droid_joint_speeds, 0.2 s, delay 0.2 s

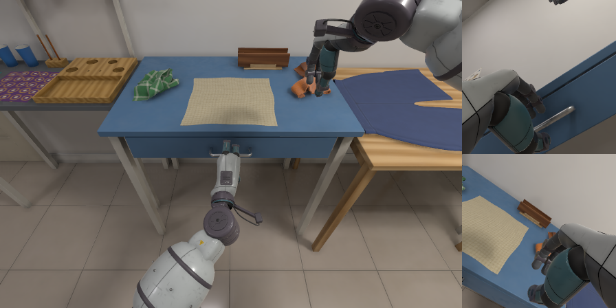R joints 115 57 -74 114 55 -78 58, 776 -226 310, 10 -1 -99, 99 0 10, 29, tips 22 31 153, 34 81 154, 9 81 154. L joints 38 13 -37 106 -70 -40 77, 754 0 45, 86 0 -50, -50 0 -86, 37, tips 22 -29 153, 34 -86 154, 9 -86 154. Torso joints 380. Base. Head 0 46. Camera 234 -1 605, 69 0 -72, 0 -100 0

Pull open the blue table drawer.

[0.00, 0.00, 0.00, 0.01, 0.00, -0.01, 0.01, 0.76, 0.000, -0.018, 0.006, 0.002, 0.013, 0.003, 0.000, 0.013, 0.003, 0.04, -0.02, 0.02, -0.09, -0.04, 0.04, 0.07, 0.66, 0.000, 0.000, 0.000, 0.000, 0.000, 0.000, 0.000, 0.000, 0.000, 0.000, 0.000, 0.000, 0.00, 0.00, 0.00]
